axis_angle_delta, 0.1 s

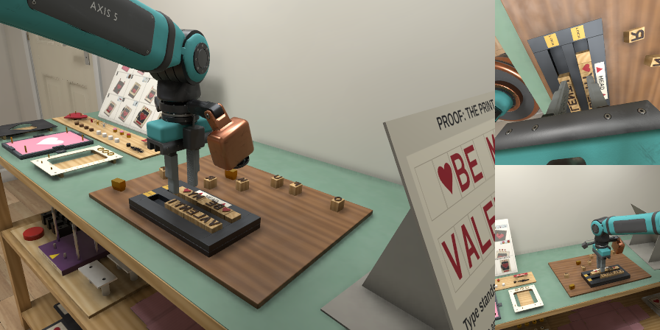R 712 -19 72, 0 0 -100, 94 -34 0, 33. Camera 192 -351 351, 86 34 -37, 38 -92 3

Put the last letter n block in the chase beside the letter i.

position: 7.2 -2.8 0.5; rotation: 0.00 0.02 -1.00 4.0
